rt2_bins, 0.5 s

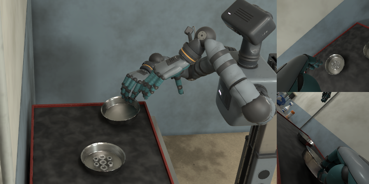R 448 -120 64, 48 40 -78, 45 66 61, 0, tips 15 41 124, 21 53 126, 2 52 126, -13 60 121, -28 48 109. L 410 180 287, 0 0 -100, -100 0 0, 96, tips 15 12 123, 21 -106 124, 4 -106 125, -13 -107 122, -28 -104 102. Camera 765 1376 1040, -19 -83 -52, -98 18 8

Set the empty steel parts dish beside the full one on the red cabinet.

0 189 171 126 128 128 128 255 128 128 128 128 127 127 128 128 128 128 128 128 128 128 128 128 129 128 128 128 128 0 128 128 128 128 128 128 128 128 128 128 128 128 128 128 128
